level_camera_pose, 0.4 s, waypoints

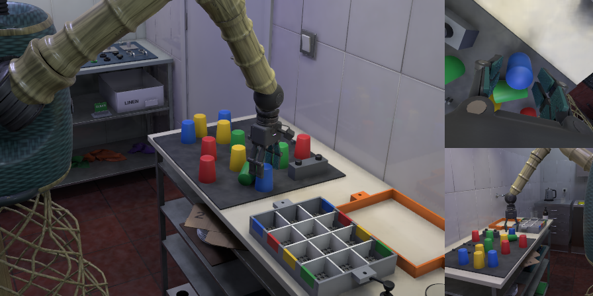R 137 762 1442, 0 100 0, -68 0 -74, 67. Base. Camera 841, 0 44 90, 100 -1 0
R534691611500600500432500426067 B500500500

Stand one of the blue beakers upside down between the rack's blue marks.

R534691610500600500432500427043
